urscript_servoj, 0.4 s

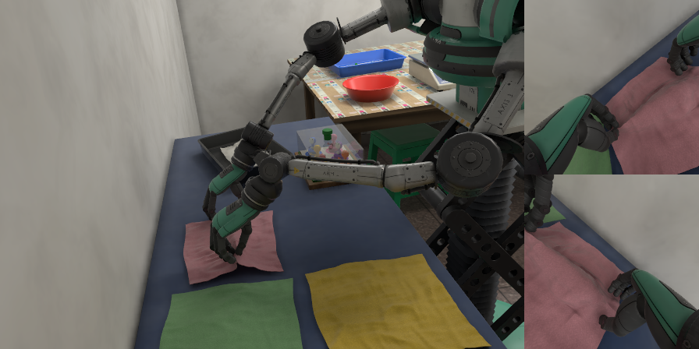R joints 77 13 -111 56 52 -33 65, 625 -36 18, 1 6 -100, 99 15 2, 44, tips 15 17 124, 21 76 125, 4 77 125, -12 77 122, -28 79 109. L joints 40 24 -41 74 24 -57 30, 615 163 52, 1 -3 -100, -100 5 -1, 1, tips 15 -40 123, 21 -53 125, 4 -59 124, -12 -52 122, -28 -54 109. Torso joints 322. Base. Camera 581 946 608, -5 -90 -44, -99 11 -11
servoj([1.3379, 0.2281, -1.9437, 0.9699, 0.9148, -0.5758, 1.1415]) # right
rq_move(137) # right
set_thumb([0.015, 0.017, 0.124]) # right
set_index([0.021, 0.076, 0.125]) # right
set_middle([0.004, 0.077, 0.125]) # right
set_ring([-0.012, 0.077, 0.122]) # right
set_little([-0.028, 0.079, 0.109]) # right
servoj([0.6990, 0.4203, -0.7121, 1.2857, 0.4168, -0.9929, 0.5164]) # left
rq_move(251) # left
set_thumb([0.015, -0.040, 0.123]) # left
set_index([0.021, -0.053, 0.125]) # left
set_middle([0.004, -0.059, 0.124]) # left
set_ring([-0.012, -0.052, 0.122]) # left
set_little([-0.028, -0.054, 0.109]) # left
set_torso([0.322])
set_base([0.000, 0.000, 0.0000])

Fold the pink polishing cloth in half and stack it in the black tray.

servoj([1.3313, 0.2250, -1.9435, 0.9622, 0.9096, -0.5711, 1.1432]) # right
rq_move(253) # left
set_thumb([0.016, -0.045, 0.121]) # left
set_index([0.021, -0.048, 0.123]) # left
set_little([-0.028, -0.055, 0.109]) # left
set_base([0.000, 0.000, 0.0002])
